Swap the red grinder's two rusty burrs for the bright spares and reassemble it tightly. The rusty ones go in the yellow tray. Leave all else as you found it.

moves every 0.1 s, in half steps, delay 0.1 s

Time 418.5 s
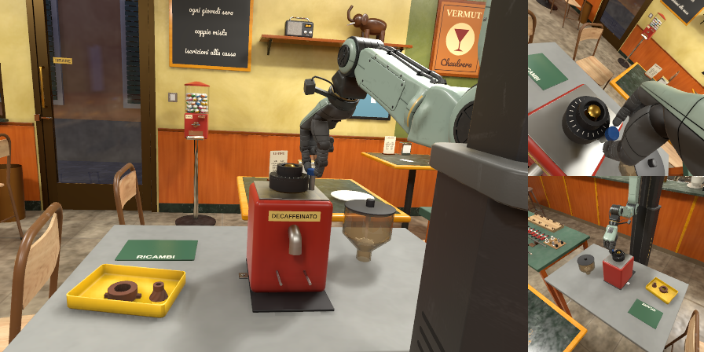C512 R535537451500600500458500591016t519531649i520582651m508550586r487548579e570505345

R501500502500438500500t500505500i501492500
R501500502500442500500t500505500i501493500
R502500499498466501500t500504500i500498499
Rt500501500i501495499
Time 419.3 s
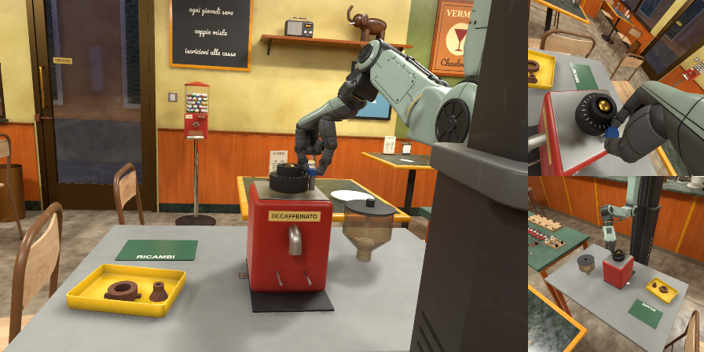C512 R535537451499600500427499568008t519536648i521575650m508553586r487548576e569505352

R501500497500530500500i502485496m500500496r500500497
R501500497499554498500t501512497i502486496m500500496r500500497
R501500497499564498500t502512497m500500496r500501497
R501500497500564500500
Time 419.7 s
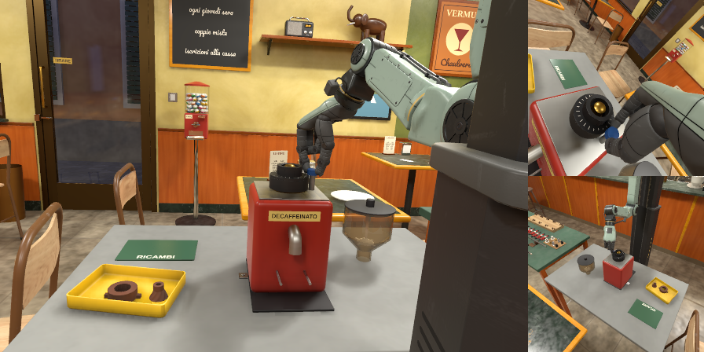C512 R534537451500600500453500588008t518536648i521574651m508553582r487548572e570505346

R501500497500562500500m500500496r500501497
R501500497500562500500
R501500497501562497500t503511497m500500497r500501497
R501500497501562497500m500501497
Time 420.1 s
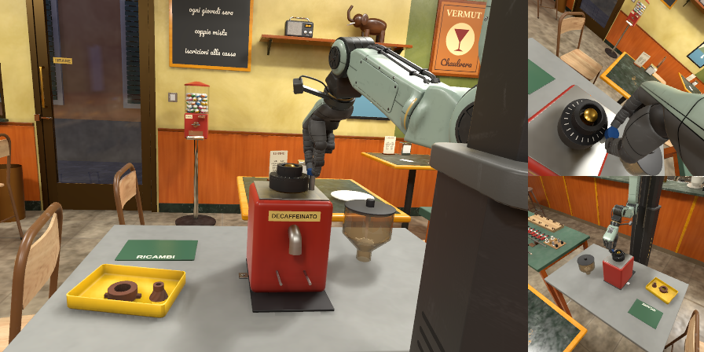C512 R535537451500600500498500600008t519536648i521574651m508553578r487550569e570505344

R499500498500564500500
R499500498500568500500r500502499
R499500498499572498500
R499500498499556498500t502506499i501493498r500501500
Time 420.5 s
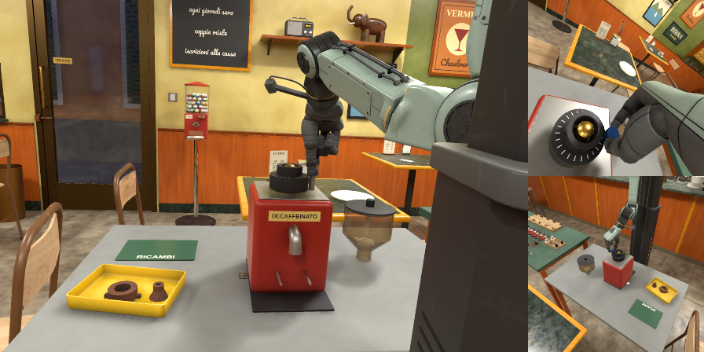C512 R535537451499600501541500591009t519536648i521574651m508554575r486551568e568505348

R499500498499528498500t499500500i500501500r500499501
hold
Rt500499500r500499500
R500500500498482501500i500500499
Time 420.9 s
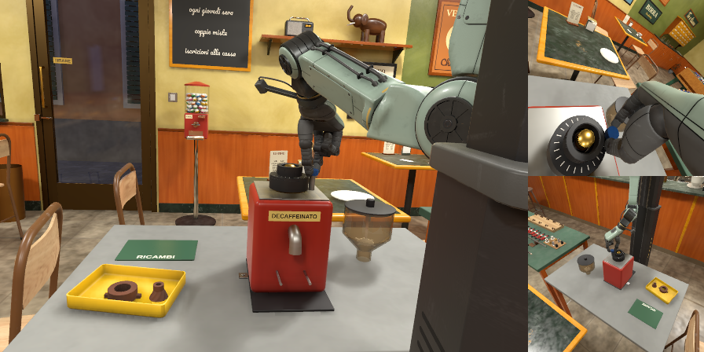C512 R535537451500600500557499582011t519535648i521577651m508554575r487551568e565504353

R500500500498452501500t501498500i500501500
R502500499500434500500t500495500i499504500m500500501r500499501
R502498499503434501500t501494500i499507499m500499506r500498506
R500498500503436501500t500496500i499505499m500499507r500498507
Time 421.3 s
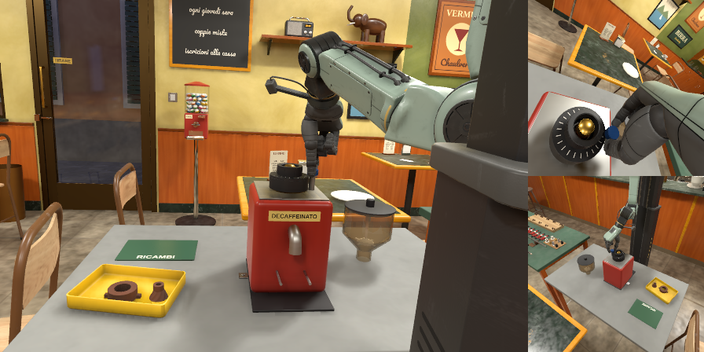C512 R535537451500600500518500598017t519531648i521580651m508554577r487549570e569505346

R500500500501436502500t500499500i499502499m500500507r500499507
R501500502501438502500t500501500m500501505r500500506
R500500500500440500500i500499500m500501504
R500498500500440500500i500500501m500499506r500500503
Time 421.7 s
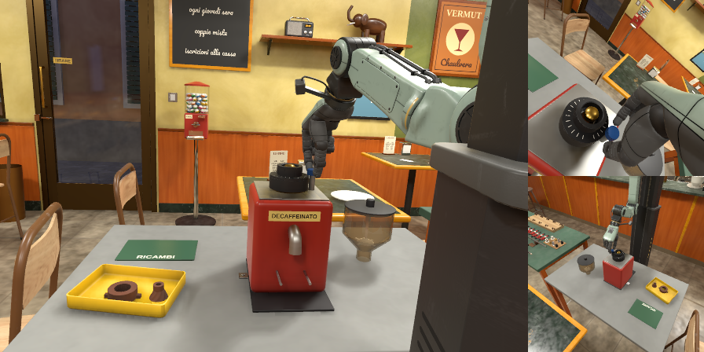C512 R535537451500600500477500597019t519530648i520583650m508554584r487548577e570505344

R500498500501440502500t500504500i500497500
R501500502501438502500t500507500i501493500
R501500502500440500500t500510501
R501500502500460500500t500503500
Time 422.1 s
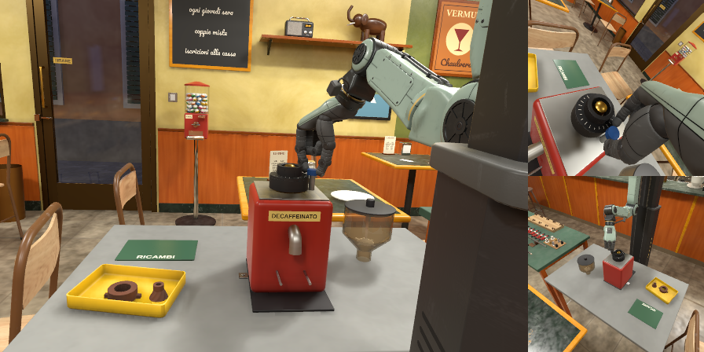C512 R535537451500600500431500573010t519536649i521578650m508552589r487548579e569505351

Rt500499500i500499500
Rt499503498i500496499m500500499
R499500498500504500500t500509497i501491497m500500496r500500497
R500500500500524500500t501513497i502488497r500500496
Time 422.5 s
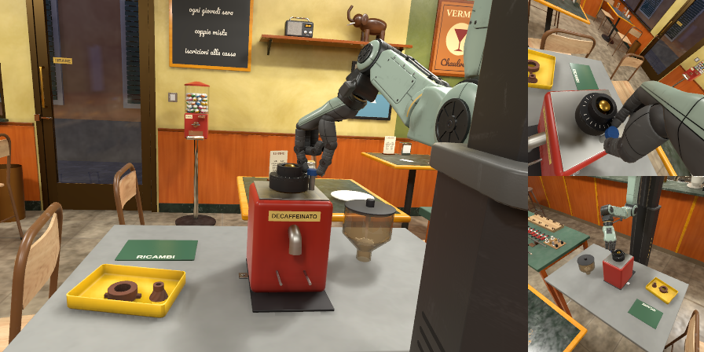C512 R535537451500600500427500569009t520536648i521576650m508553588r487548579e569505352

R502500499500550500500m500500496
R501500497500562500500m500500496r500500497
R499500498500564500500i501489497m500500496r500500497
R500500500500562500500m500500496r500500497
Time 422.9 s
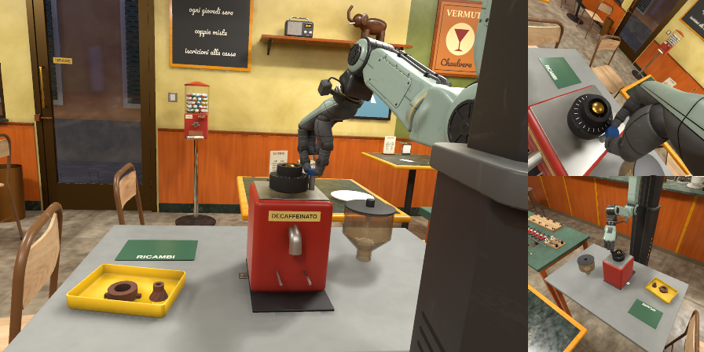C512 R535537451499600500457500590007t519538648i521576650m508553583r487548575e570505346

R500500500499560498500t502510497m500500496r500501497
R500500500499560498500m500500496r500501497
R500500500500562500500
R502500499500564500500m500501497r500501497
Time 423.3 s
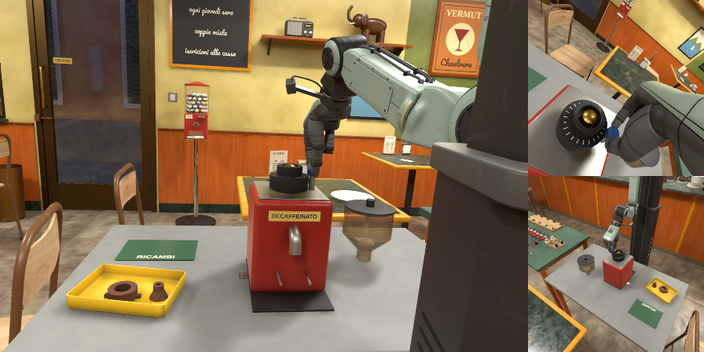C512 R535537451499600500508500600008t519537648i521576650m509553578r487549571e570505345

R502500499499566498500
R500500500499570498500
R500500500500560500500r500502498
R502500499500532500500
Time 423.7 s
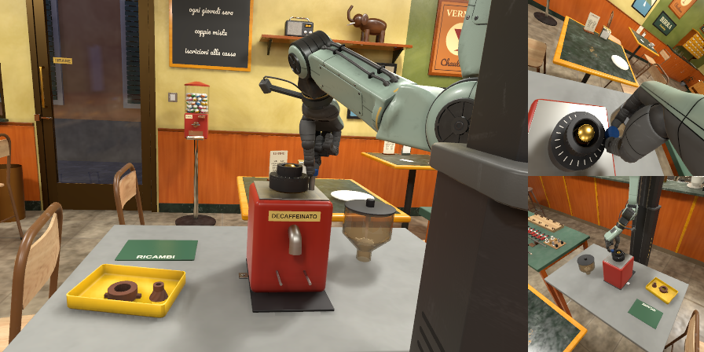C512 R534537451500600501554500584008t517537648i521575650m509554576r487551568e565505352

R502498499
Rt505512497i501490497
hold
Rt503507498i500494498
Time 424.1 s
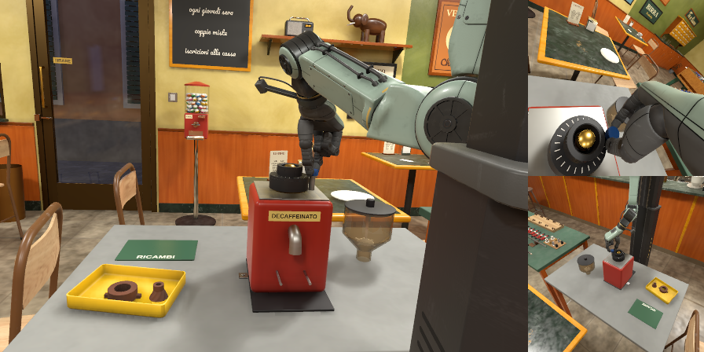C512 R535537451500600500557500582008t517537648i521575650m509554576r487552567e565504353

R501500497500498500500t500501500i500499500
R501500497500496500500t500499500i500501500
hold
R502500499498496501500t500499500i500501500
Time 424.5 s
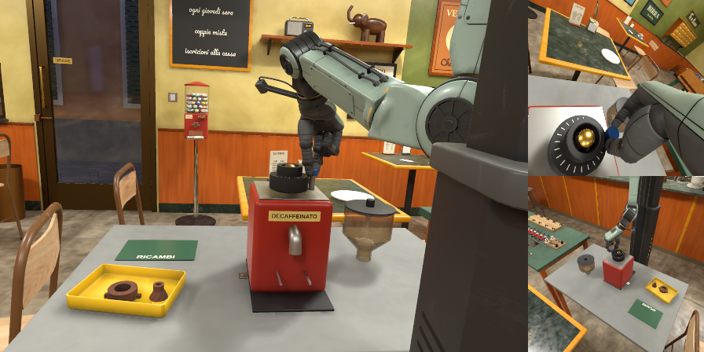C512 R535537451500600500556500583011t517535648i521577650m509554576r487552567e565505353

R500500500500494500500t500499500
R500498500500484500500t500496500i500504500
R500498500500462500500
R500500500500442500500m500500501r500500501
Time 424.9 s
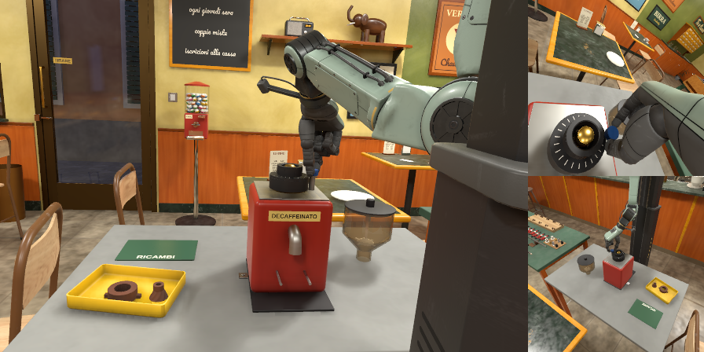C512 R535537451500600500543500591015t517532648i521580650m509554576r487552567e567505350

R502500499500436500500t501498500i499501500m500499506r500498505
R500500500501436502500t502499500m500500507r500498506
R500500500501436502500i499501500m499500507r500499506
R500498500503438501500m499500503r500499507
